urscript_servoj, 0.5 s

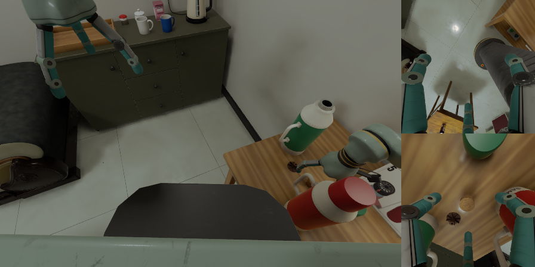R joints 52 81 -79 123 -135 84 78, 322 -409 69, 0 0 -100, -54 84 0, 112, tips 0 -64 146, 55 32 146, -55 32 146. L joints 120 45 -86 110 -110 134 -69, 398 215 450, 0 0 -100, 0 -100 0, 142, tips 0 82 147, 71 -41 147, -71 -41 147. Torso joints 411. Base. Camera 97 0 655, 57 1 -82, 2 -100 0
servoj([0.9053, 1.4062, -1.3740, 2.1433, -2.3524, 1.4745, 1.3622]) # right
rq_move(55) # right
set_thumb([0.000, -0.064, 0.146]) # right
set_index([0.055, 0.032, 0.146]) # right
set_middle([-0.055, 0.032, 0.146]) # right
servoj([2.1029, 0.7899, -1.5000, 1.9239, -1.9138, 2.3369, -1.2127]) # left
rq_move(0) # left
set_thumb([0.000, 0.082, 0.147]) # left
set_index([0.071, -0.041, 0.147]) # left
set_middle([-0.071, -0.041, 0.147]) # left
set_torso([0.411])
set_base([0.000, 0.000, 0.0000])

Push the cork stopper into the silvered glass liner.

servoj([0.8907, 1.3957, -1.3809, 2.1304, -2.3595, 1.4542, 1.3533]) # right
rq_move(54) # right
set_index([0.056, 0.032, 0.146]) # right
set_middle([-0.056, 0.033, 0.146]) # right
set_base([0.000, 0.000, 0.0002])
